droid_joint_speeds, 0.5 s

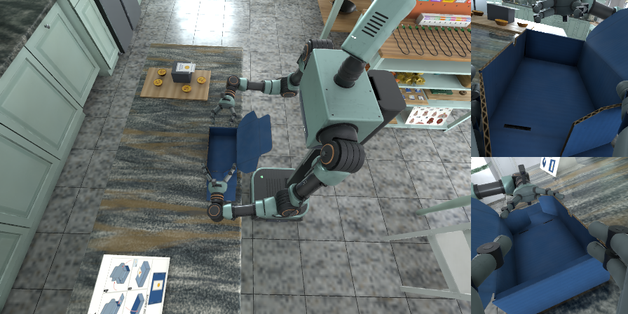R joints 0 20 98 95 -77 25, 467 -123 1002, 22 95 -23, 94 -27 -23, 78, tips 0 -48 146, 12 47 147, -12 47 146. L joints 12 13 68 98 -94 -2, 471 107 945, 0 -100 -7, -99 -1 15, 126, tips 0 78 144, 12 -80 144, -12 -76 147. Torso joints 793. Base. Camera 411 538 1910, -2 -45 -89, -100 -2 3

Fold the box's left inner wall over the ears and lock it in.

[0.23, -0.10, -0.47, 0.26, -0.43, -0.80, 0.38, 0.000, 0.000, 0.000, 0.000, 0.000, 0.000, 0.000, 0.000, 0.000, 0.00, 0.00, 0.00, 0.00, 0.00, 0.00, 0.00, 0.000, 0.000, 0.000, 0.000, 0.000, 0.000, 0.000, 0.000, 0.000, 0.000, 0.000, 0.000, 0.000]
